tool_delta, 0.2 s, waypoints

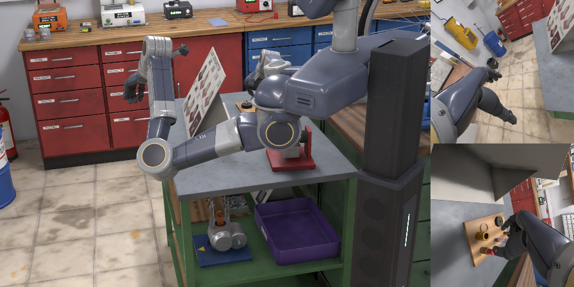R 144 796 2165, 28 91 31, -74 -1 68, 29, tips 15 16 125, 15 77 126, 6 44 74, -10 40 66, -22 39 59. L -222 578 1537, 2 100 10, 61 7 -79, 96, tips 15 12 123, 21 -106 124, 4 -106 125, -13 -107 122, -28 -104 102. Base. Camera 900, -2 42 91, 100 4 0

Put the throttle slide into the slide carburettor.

R510503528499498496499t500500500i500500500m500500500r500499500l501500500 L500500500 B500500501
